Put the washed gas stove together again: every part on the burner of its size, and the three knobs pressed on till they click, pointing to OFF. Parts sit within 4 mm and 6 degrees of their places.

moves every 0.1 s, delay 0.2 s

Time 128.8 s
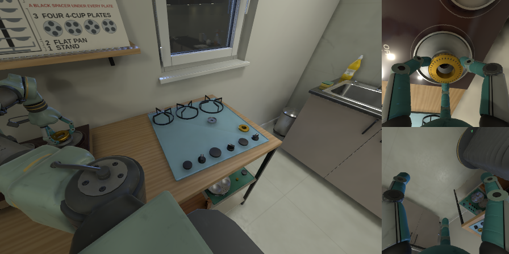C540 R612565218500600500437500577142t500418647i571541647m429541647e617531153 L349612365492600503405492529062t500540646i533481646m466481646e381548299 E550540

L503502497
L504501497
L504501497500500499500
L502501498499500497500
L499501499499500495500
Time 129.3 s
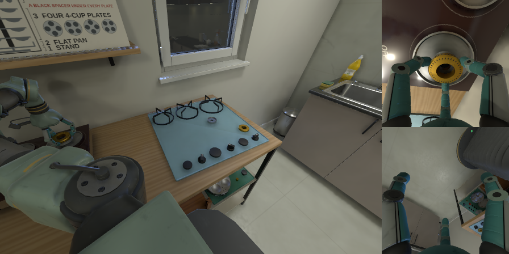C540 R612565218500600500437500577142t500418647i571541647m429541647e617531153 L350614365492600503405492529062t500540646i533481646m466481646e381549298 E550540

L497501500498500493500
L496501500498500493500
L497500500498500494500
L498499499
hold
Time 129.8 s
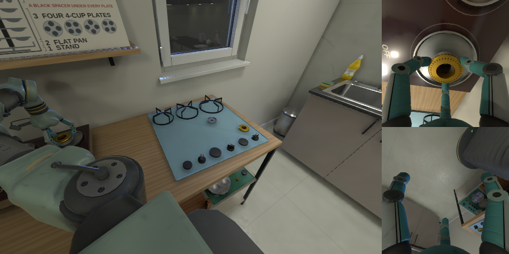C540 R612565218500600500437500577142t500418647i571541647m429541647e617531153 L350615365498600501404498529062t500540646i533481646m466481646e382550302 E550540

hold
hold
hold
Lt500492498i490505498m510506497
Lt500501500i499500500m501500500
